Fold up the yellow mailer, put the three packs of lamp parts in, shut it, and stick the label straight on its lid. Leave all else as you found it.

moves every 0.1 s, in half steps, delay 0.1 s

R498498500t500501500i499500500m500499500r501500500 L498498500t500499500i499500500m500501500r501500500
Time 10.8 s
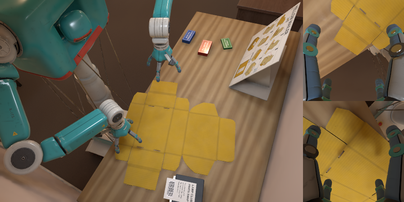C557 R445712341500600500535500594126t500427623i572500623m500572623r428500623e390641297 L492680407499600500464500407126t500573623i573500623m500427623r427500623e496625479

R505496486498504500500t500509500i491500500m500491500r509500500 L504506506498504500500t500491500i491500500m500509500r509500500
R516492463492512498500t500512500i488500500m500488500r512500500 L513522515496512500500t500488500i488500500m500512500r512500500
R524490447488516499500t500511499i489500499m500489499r511500499 L519532521496516498500t500489500i489500500m500511500r511500500
R524490445488516499500t500508499i490500499m500490499r510500499 L521534521496516498500t500492500i489500500m500511500r511500500
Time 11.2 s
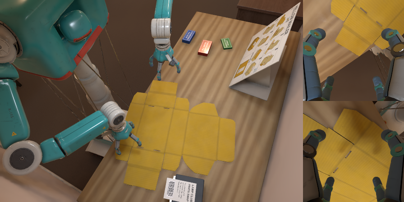C557 R448711336500600496540503591111t500437624i562500624m500562624r438500624e391640297 L494683409499600499459498409112t500563623i563500624m500437624r437500624e495626482

R522492443490518498500t500506500i489500500m500489500r511500500 L521534519496518500500t500494500i489500500m500511500r511500500
R522492443490518498500t500505500i488500500m500488500r512500500 L519532519496518500500t500495500i489500500m500511500r511500500
R524490445488516499500t500505500i488500500m500488500r512500500 L519532521496516498500t500495500i489500500m500511500r511500500
R524490445488516499500t500506500i488500500m500488500r512500500 L519534521494516498500t500494500i489500500m500511500r511500500
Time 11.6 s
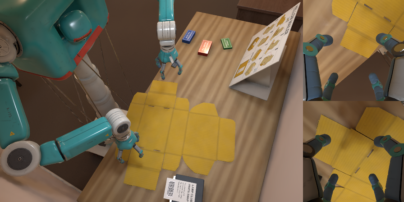C557 R453710323500599488552510585090t500445623i549500623m500549623r451500623e392638295 L499691413499600495448496415092t500555624i550500623m500450623r450500623e495628487

R524490447488516499500t500508500i488500500m500488500r512500500 L519532519494518500500t500492500i489500500m500511500r511500500
R524490445488518499500t500509500i488500500m500488500r512500500 L519532519496518500500t500491500i488500500m500512500r512500500
R524492445490518498500t500509500i488500500m500488500r512500500 L519532519496516498500t500491500i488500500m500512500r512500500
R524492445490516498500t500511500i488500500m500488500r512500500 L519532521494516498500t500491500i487500500m500513500r513500500
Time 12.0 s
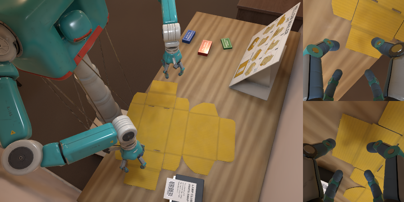C557 R459709311498598479563517576067t500455623i536500623m500536623r464500623e395636295 L503699417499600492437493423069t500545624i537500624m500463624r463500624e494630491

R522498445488516499500t500512500i488500500m500488500r512500500 L521534521496518500500t500488500i487500500m500513500r513500500
R522506445488518499500t500512500i488500500m500488500r512500500 L521534519496518500500t500487500i487500500m500513500r513500500
R520518449488518499500t500512500i487500500m500487500r513500500 L519534515494516498500t500487499i493500499m500507499r507500499
R518528453488516499500t500512500i487500500m500487500r513500500 L519536513494516498500t500487499i494500499m500506499r506500499
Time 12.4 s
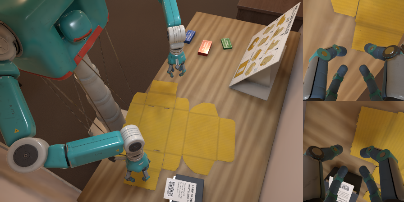C557 R464710298496596472572522566039t500469623i522500624m500522624r478500624e399635296 L508707421498599488427491432040t500531624i523500624m500477624r477500624e493632495

R514538457488516499500t500512500i494500500m500494500r506500500 L520536511496518498500t500495498i492500497m500508497r508500497
R514542463488516499500t500512500i493500499m500493499r507500499 L520536505496518500500t500487494i477500489m500523489r523500489
R513544465490516498500t500512500 L518538501496516500500t500497500i499500500m500501500r501500500
R513546465490516498500t500507496i485500493m500485493r515500493 L518538499496516498500t500490496i489500494m500511494r511500494
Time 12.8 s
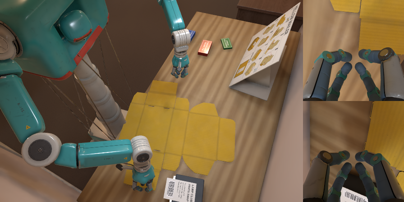C557 R468719289493593464580527554015t500484623i512500623m500512623r488500623e405639301 L513715422497599485419488442013t500518620i509500618m500491618r491500618e491635495

R507534476490512498500t500503500i498500500m500498500r502500500 L512526498496512498500t500504504i511500505m500490505r489500505
R502512490t500507497i491500495m500491495r509500495 L506510498t500499500i499500500m500502500r501500500
Rt500516492i480500486m500479485r520500486 Lt500504503i510500504m500490504r490500504
R498496500500500500500t500501500i498500499m500497499r502500499 L498496500500500500500
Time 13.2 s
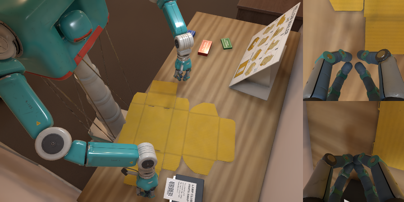C557 R470725285491591460583529547003t500491622i506500621m500507622r494500621e410642307 L515721422496598483415488448015t500517622i512500621m500488621r488500621e490638492

Rt500499500i499500500m500498499r501500500
Rt500498502i504500502m500503502r496500502
Li501500501r499500501
hold
R498496502 L496494502
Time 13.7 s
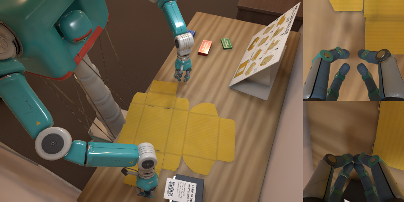C557 R470725285491591460583529547006t500490623i509500623m500510623r491500623e410642307 L515721422496598483415488448024t500519623i519500623m500481623r481500623e490638492

hold
L498496500
R498496500
hold
R498502500
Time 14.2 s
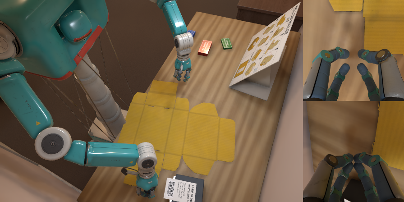C557 R470724285491591460583529547006t500490623i509500623m500510623r491500623e410642307 L515720422496598483415488448025t500519623i519500623m500481623r481500623e490638492

R500526500
R500548498
R500546500
R500532506
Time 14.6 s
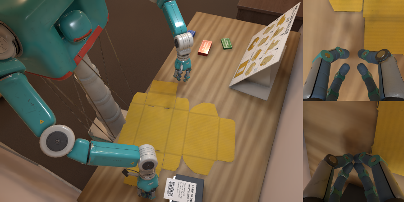C557 R470730284491591460583529547006t500490623i509500623m500510623r491500623e412644311 L515720422496598483415488448025t500519623i519500623m500481623r481500623e490638492

R503514514
R501506524
R506504540
R510504550502500500500i503500502m500504502
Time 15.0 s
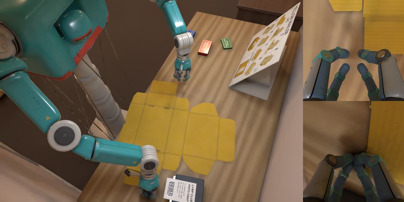C557 R470734286491591460583529547003t500490623i507500622m500507622r490500623e415646315 L515720422496598483415488448025t500519623i519500623m500481623r481500623e490638492

R510504556
R510504556i503500502m500505503
R510504556m500505503
R510504558m500506503
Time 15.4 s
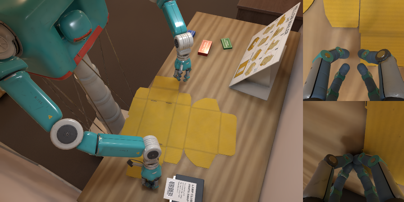C557 R473734296491591460583529547003t500490624i507500622m500507622r490500623e416647317 L515720422496598483415488448025t500519623i519500623m500481623r481500623e490638492

R510506558i504500502m500507503
R508502552
R501488526i505500503m500508504
R498472504504500500500t500495500i510500503m500513503r495500500e493486476
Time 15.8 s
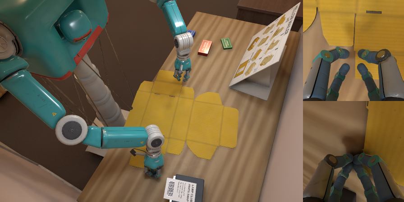C557 R475734307491591460583529547004t500490624i508500622m500508622r490500623e418649321 L515720422496598483415488448025t500519623i519500623m500481623r481500623e490638492

R500452498514500497500t500491500i512500501m500514501r491500500
R508440506526500493500i508500499m500506499
R521454523530500493500i504500499m500501499
R534472541530500493500i501500499m500498499
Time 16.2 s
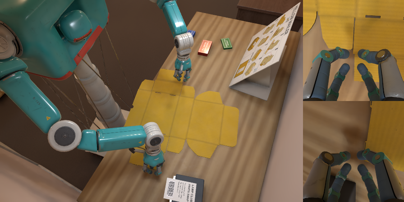C557 R476725308493595470584522550024t500483624i518500624m500521624r484500623e414645313 L515720422496598483415488448025t500519623i519500623m500481623r481500623e490638492

R540484550532500493500
R540490548532500493500
R538492548530500493500
R540490548530500491500
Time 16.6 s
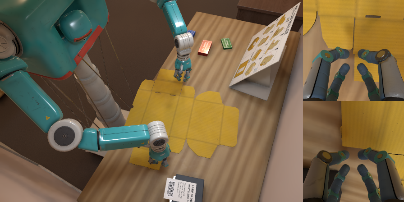C557 R484722318498600493585506553024t500481624i519500623m500519624r481500623e417644315 L515720422496598483415488448025t500519623i519500623m500481623r481500623e490638492

R540492548530500491500
R536494545528500493500
R521494527516500495500
hold
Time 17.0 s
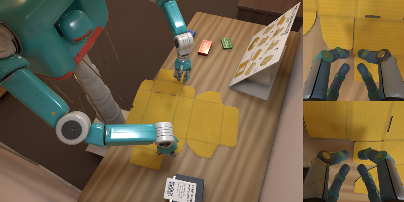C557 R493721329503599515585490552024t500481624i519500623m500519624r481500623e423644321 L515720422496598483415488448025t500519623i519500623m500481623r481500623e490638492

hold
hold
hold
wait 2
R496498500
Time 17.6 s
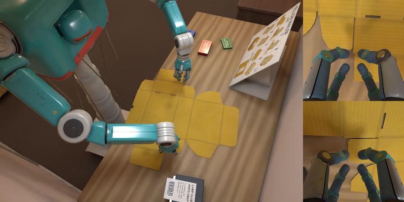C557 R494721330504599516585488552024t500481624i519500623m500519624r481500623e423644322 L515720422496598483415488448025t500519623i519500623m500481623r481500623e490638492

hold
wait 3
L498496502
Re500504494 Le500506504
hold
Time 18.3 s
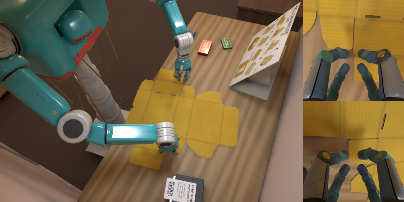C557 R494721330504599516585488552024t500481624i519500623m500519624r481500623e423644321 L515720422496598483415488448025t500519623i519500623m500481623r481500623e490638492

R498496500e498510490 L498496500e504510506
R500494500e496514490 Le506510506
R498496500e496518490 Le506512508
Re496518488 Le506512508
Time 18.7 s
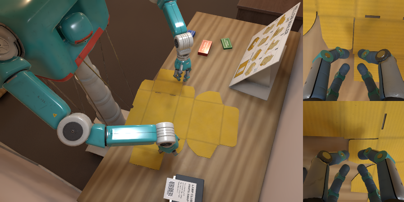C557 R494721330504599516585488552024t500481624i519500623m500519624r481500623e422646320 L515720422496598483415488448025t500519623i519500623m500481623r481500623e491640493

Re496520488 Le506514508
Re495520486 Le508514508
Re497522486 Le508516508
Re497524486 L500496500e508518508
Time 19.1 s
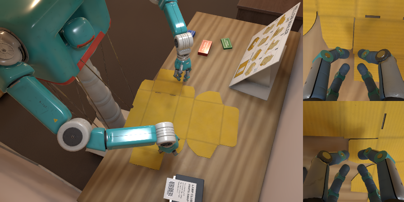C557 R494720330504599516585488552024t500481624i519500623m500519624r481500623e421650317 L515720422496598483415488448025t500519623i519500623m500481623r481500623e492642495

Re497526486 Le508518510
R498494502502500500500e497526486 Le508518510
Re497526486 Le508520510
Re499526486 Le508520510
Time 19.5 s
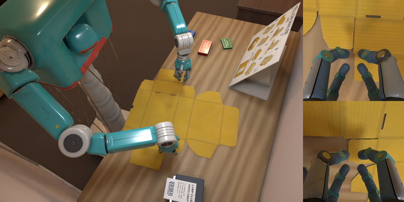C557 R494720330504599517585488552024t500481624i519500623m500519624r481500623e420656314 L515720422496598483415488448025t500519623i519500623m500481623r481500623e494646497

Re499526486 Le508520508
Re500526488 L498496500e508520508
Re502526490 Le508520508
Re502526490 Le508520506
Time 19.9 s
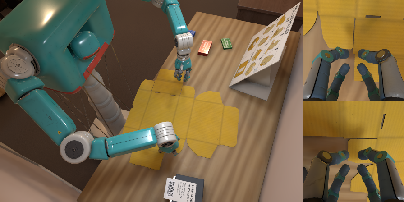C557 R494720330504598517585488552024t500481624i519500623m500519624r481500623e420661311 L515720422496598483415488448025t500519623i519500623m500481623r481500623e496651499

Re502526490 Le508520506
Re502526490 Le508520506
Re504524490 Le508520506
Re504524490 Le508520506
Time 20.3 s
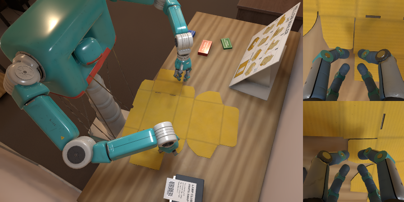C557 R494720330504598517585488552024t500481624i519500623m500519624r481500623e420667308 L515720422496598483415488448025t500519623i519500623m500481623r481500623e498655500

Re504526490 Le508520504
Re504526492 Le508522504
Re506524492 Le506522504
Re506524492 Le508520504
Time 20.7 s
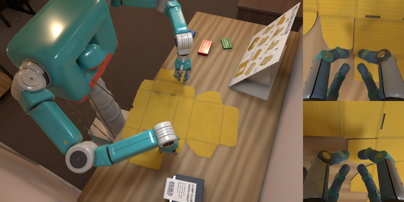C557 R494720330504598517585488552024t500481624i519500623m500519624r481500623e421673306 L515720422496598483415488448025t500519623i519500623m500481623r481500623e499659501

Re506526492 Le508522504
Re506526492 Le508522502
Re506526492 Le508522502
Re508526494 Le508522502
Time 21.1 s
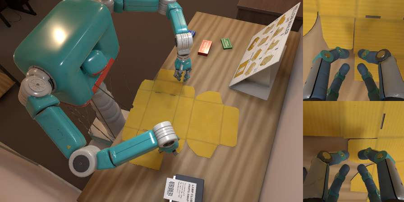C557 R494720330504598517585488552024t500481624i519500623m500519624r481500623e422678304 L515720422496598483415488448025t500519623i519500623m500481623r481500623e501664502

Re508526494 Le508522502
R498498502e508526494 Le508522502
Re508526494 Le508524500
Re508524494 L498498500e506522500
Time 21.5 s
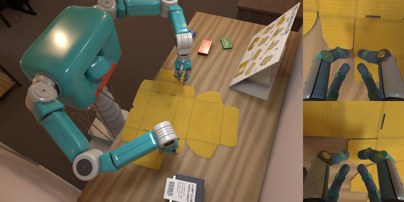C557 R494720330504598517585488552024t500481624i519500623m500519624r481500623e423684302 L515720422496598483415488448025t500519623i519500623m500481623r481500623e502669503

Re508520496 Le506518500
Re506516496 Le504514500
Re506514496 Le504514500
Re504512498 Le504512500
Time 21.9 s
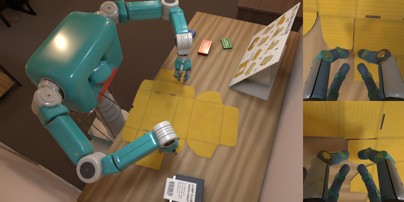C557 R494720330504598517585488552024t500481624i519500623m500519624r481500623e425688301 L515720422496598483415488448025t500519623i519500623m500481623r481500623e504673503

R498500500e504512498 Le502510500
Re504508498
L498500500
L500500500
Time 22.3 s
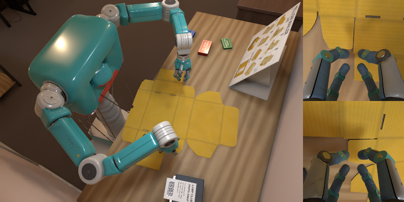C557 R494721330504598517585488552024t500481624i519500623m500519624r481500623e426690301 L515720422496598483415488449025t500519623i519500623m500481623r481500623e505675502

Re502506500 Le500504500
hold
hold
hold
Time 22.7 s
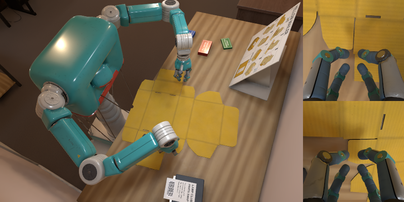C557 R494721330504598517585488552024t500481624i519500623m500519624r481500623e426691301 L515720422496598483415488448025t500519623i519500623m500481623r481500623e505676502

hold
hold
R497502486500506500500e492490490 L520500503500504500500
R495506474500510500500e485484483 L538504504500508500500
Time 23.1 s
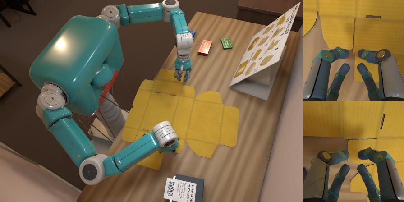C557 R494720330504598517585488552024t500481624i519500623m500519624r481500623e426691301 L515720422496598483415488448025t500519623i519500623m500481623r481500623e505675502

R497520482e488496489 L528520501500508500500
R500536498500502500500 L508536496
R500542506 L498544494
R500542508 L496544494
